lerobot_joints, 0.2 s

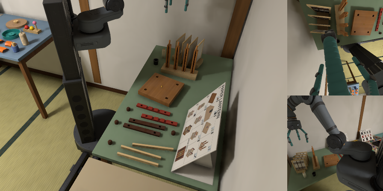R joints -25 20 24 84 -25 86 -19, 583 107 406, 0 -1 -100, 0 -100 1, 128. Torso joints 856. Base. Camera 77 -1234 999, 17 71 -69, 97 -22 0
{"j1.pos": -25.5, "j2.pos": 19.8, "j3.pos": 24.4, "j4.pos": 83.6, "j5.pos": -25.1, "j6.pos": 85.7, "j7.pos": -19.1, "grip.pos": 100, "t1.pos": 856.1, "forward.pos": 0.0, "left.pos": 0.0, "turn_left.pos": 0.0}

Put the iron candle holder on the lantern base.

{"j1.pos": -25.3, "j2.pos": 20.1, "j3.pos": 23.8, "j4.pos": 84.3, "j5.pos": -24.6, "j6.pos": 85.3, "j7.pos": -19.6, "grip.pos": 100, "t1.pos": 856.1, "forward.pos": 7.3, "left.pos": 10.3, "turn_left.pos": 1.1}
